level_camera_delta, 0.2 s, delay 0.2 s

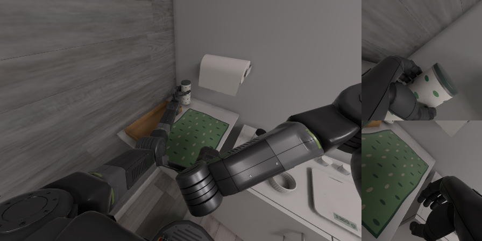R 78 422 213, 8 98 15, 44 -17 88, 38, tips 15 20 124, 21 73 125, 4 73 125, -12 74 122, -27 76 109. L 26 412 771, 76 0 65, 65 0 -76, 60, tips 15 -10 125, 21 -84 126, 4 -85 125, -13 -85 122, -28 -81 109. Base. Head 22 40. Camera 1389, -1 68 74, 100 1 0

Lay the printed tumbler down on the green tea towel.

R500500499500500500499t500500500i500500500m500500500r500500500 L500444451501507515485t501470495i499517499m500509498r500504500l500501500 B500500500 E499500
